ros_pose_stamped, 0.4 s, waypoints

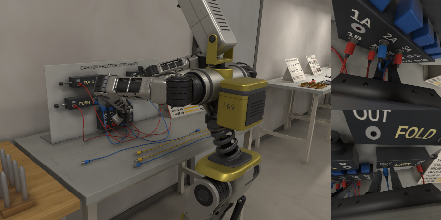R 624 -112 197, 71 -23 -67, 1 -94 34, 24. L 620 30 51, 63 -39 -67, -1 -87 50, 12. Base. Camera -539 887 526, 67 -69 -27, -72 -70 2
right_pose: {position: {x: 0.6237, y: -0.1119, z: 0.1971}, orientation: {x: 0.910, y: 0.071, z: 0.377, w: 0.156}}
right_gripper: {position: 0.0237}
left_pose: {position: {x: 0.6204, y: 0.0303, z: 0.0515}, orientation: {x: 0.910, y: 0.082, z: 0.325, w: 0.243}}
left_gripper: {position: 0.0124}
base: {forward: 0.0000, left: 0.0000, turn_left: 0.000}

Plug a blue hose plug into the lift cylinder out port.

right_pose: {position: {x: 0.6263, y: -0.1122, z: 0.1951}, orientation: {x: 0.911, y: 0.071, z: 0.376, w: 0.156}}
left_pose: {position: {x: 0.6145, y: 0.0329, z: 0.0537}, orientation: {x: 0.907, y: 0.089, z: 0.336, w: 0.240}}
left_gripper: {position: 0.0000}
base: {forward: 0.0006, left: -0.0001, turn_left: -0.001}
